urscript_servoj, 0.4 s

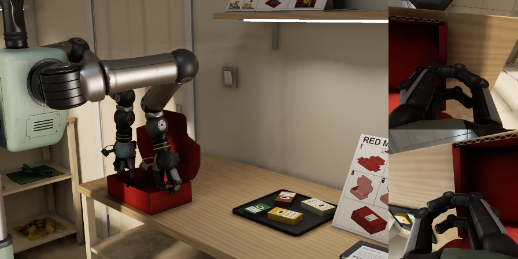R joints 97 15 -123 101 -76 -1 85, 467 -163 57, 0 -32 -95, 0 95 -32, 18, tips 0 0 130, 23 -21 97, 0 35 150, -23 -22 97. L joints 99 17 -125 105 -65 0 84, 462 131 53, 0 15 -99, 2 99 15, 27, tips 0 -1 135, 23 20 90, 0 -46 146, -23 24 92. Torso joints 845. Base. Camera -554 -1476 685, 63 74 -24, 75 -66 -3
servoj([1.6858, 0.2566, -2.1523, 1.7635, -1.3281, -0.0196, 1.4803]) # right
rq_move(219) # right
set_thumb([0.000, 0.000, 0.130]) # right
set_index([0.023, -0.021, 0.097]) # right
set_middle([0.000, 0.035, 0.150]) # right
set_ring([-0.023, -0.022, 0.097]) # right
servoj([1.7314, 0.3027, -2.1891, 1.8334, -1.1294, -0.0038, 1.4695]) # left
rq_move(201) # left
set_thumb([0.000, -0.001, 0.135]) # left
set_index([0.023, 0.020, 0.090]) # left
set_middle([0.000, -0.046, 0.146]) # left
set_ring([-0.023, 0.024, 0.092]) # left
set_torso([0.845])
set_base([0.000, 0.000, 0.0000])

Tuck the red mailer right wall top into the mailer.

servoj([1.6781, 0.2458, -2.1590, 1.7476, -1.3285, -0.0185, 1.4762]) # right
rq_move(226) # right
set_thumb([0.000, 0.016, 0.120]) # right
set_index([0.023, -0.021, 0.103]) # right
set_middle([0.000, 0.046, 0.150]) # right
set_ring([-0.023, -0.020, 0.103]) # right
servoj([1.7227, 0.2939, -2.1948, 1.8196, -1.1292, -0.0054, 1.4680]) # left
set_thumb([0.000, -0.002, 0.135]) # left
set_index([0.023, 0.020, 0.092]) # left
set_middle([0.000, -0.045, 0.147]) # left
set_base([0.000, 0.000, -0.0003])
